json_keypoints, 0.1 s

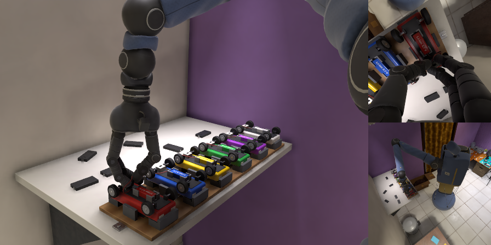R 446 -557 884, 4 8 -100, 95 29 6, 0, tips 0 -7 175, 15 18 179, -15 4 175. Base. Camera 356 109 1231, -4 -95 -31, -100 3 3
{"arm": {"points": [441.2, -566.8, 1003.1, 436.7, -560.0, 883.0, 455.8, -554.2, 884.3], "thumb": [0.0, -7.1, 175.0], "index": [15.2, 17.5, 179.0], "middle": [-15.2, 3.5, 174.9]}, "base": [0.0, 0.0, 0.000]}

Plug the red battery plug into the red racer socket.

{"arm": {"points": [445.8, -570.9, 1003.5, 441.5, -564.3, 883.4, 460.6, -558.5, 884.7], "thumb": [0.0, 8.2, 167.2], "index": [15.2, -0.3, 172.3], "middle": [-15.2, -3.2, 171.6]}}
